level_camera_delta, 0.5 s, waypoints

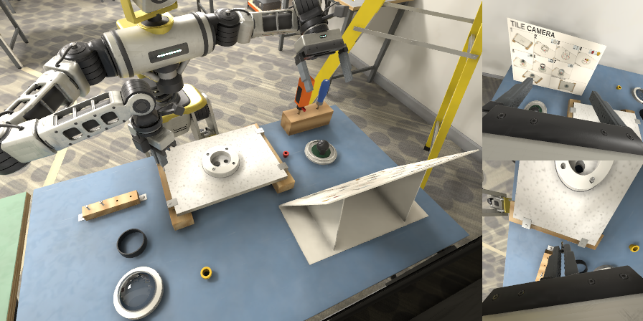R -218 536 443, -1 100 0, 83 0 -56, 8. L 229 367 567, 29 64 -71, -93 0 -38, 110. Base. Camera 705, 1 77 64, 100 -1 0

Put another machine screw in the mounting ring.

R684527554500500499492 L500500500500500500500 B500500500
